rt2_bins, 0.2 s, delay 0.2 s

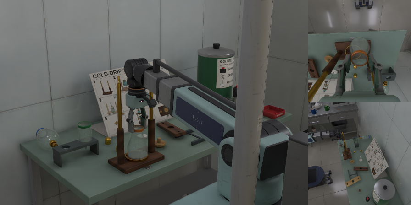R 650 -87 179, 0 1 -100, 0 100 1, 47. Base. Camera -512 799 791, 72 -60 -33, -64 -77 0

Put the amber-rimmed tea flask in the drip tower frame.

0 135 124 125 128 128 128 157 128 128 128
